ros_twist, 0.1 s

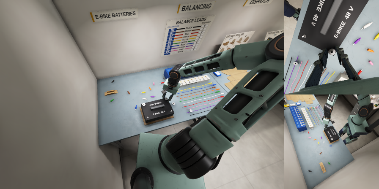R 410 -9 103, 0 0 -100, 42 91 0, 30. Base. Camera -9 142 754, 56 6 -83, 10 -99 0

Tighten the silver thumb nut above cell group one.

twist: {linear: {x: 0.000, y: 0.000, z: 0.000}, angular: {x: 0.00, y: 0.00, z: 0.00}}
gripper: {position: 0.016}
cmd_vel: {linear: {x: 0.000, y: 0.000}, angular: {z: 0.00}}
